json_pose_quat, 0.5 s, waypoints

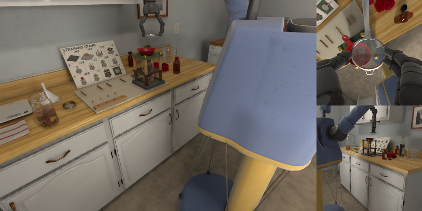R 659 -215 1263, -3 3 -100, -77 -64 0, 88, tips 0 -59 176, 15 52 178, -15 52 178. Base. Camera -37 776 1426, 48 -71 -52, -84 -54 -2
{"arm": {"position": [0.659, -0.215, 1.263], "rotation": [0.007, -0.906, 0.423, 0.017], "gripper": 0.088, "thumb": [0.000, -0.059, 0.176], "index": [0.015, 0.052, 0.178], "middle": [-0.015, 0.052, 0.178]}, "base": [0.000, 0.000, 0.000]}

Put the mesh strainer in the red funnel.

{"arm": {"position": [0.667, -0.158, 1.243], "rotation": [0.006, -0.976, 0.218, -0.002], "gripper": 0.073, "thumb": [0.000, -0.046, 0.176], "index": [0.015, 0.042, 0.178], "middle": [-0.015, 0.043, 0.178]}}
